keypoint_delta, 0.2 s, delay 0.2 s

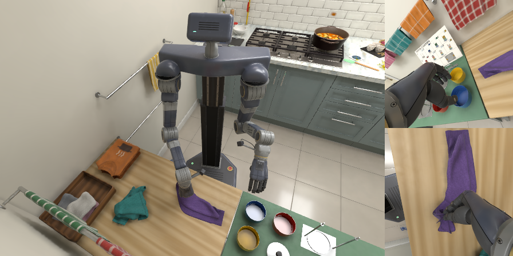R -96 1068 496, -24 75 62, 27 66 -70, 0, tips 14 40 126, 21 52 126, 5 51 127, -13 47 121, -28 49 110. L 234 896 417, -6 98 -17, 27 18 95, 47, tips 15 -16 125, 21 -78 125, 4 -78 125, -13 -78 122, -28 -80 109. Base. Camera 1899, -4 75 66, 100 6 0

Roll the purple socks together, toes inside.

R509524475493471521491476525t502525491i498487495m500491496r500500500l500500500 L500500500499500495501501504t500501500i500500500m500500500r500501499l499501500 B500500500
